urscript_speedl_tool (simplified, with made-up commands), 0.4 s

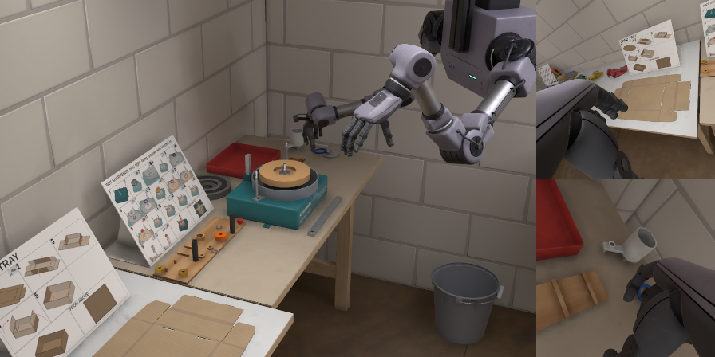R 157 1123 2655, 8 99 -12, -14 13 98, 38, tips 15 7 120, 24 76 110, 5 44 75, -11 40 66, -27 38 59. L 232 675 1605, 0 100 0, 96 0 29, 96, tips 15 12 123, 26 -105 124, 5 -106 125, -16 -106 122, -40 -102 103. Base. Camera 1202, -1 43 90, 100 1 0

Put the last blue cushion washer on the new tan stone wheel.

right: speedl(in_tool([-0.109, 0.169, 0.029, -0.07, -0.04, 0.10]), a=5)
right: rq_move(209)
right: set_thumb([0.001, 0.036, -0.017])
right: set_index([-0.001, -0.019, 0.000])
right: set_middle([0.000, 0.000, 0.000])
right: set_ring([0.000, 0.000, 0.000])
right: set_little([0.000, 0.000, 0.000])
left: speedl(in_tool([0.000, 0.000, 0.000, 0.00, 0.00, 0.00]), a=5)
left: rq_move(0)
left: set_thumb([0.000, 0.000, 0.000])
left: set_index([0.000, 0.000, 0.000])
left: set_middle([0.000, 0.000, 0.000])
left: set_ring([0.000, 0.000, 0.000])
left: set_little([0.000, 0.000, 0.000])
set_base([0.000, 0.000, 0.000])
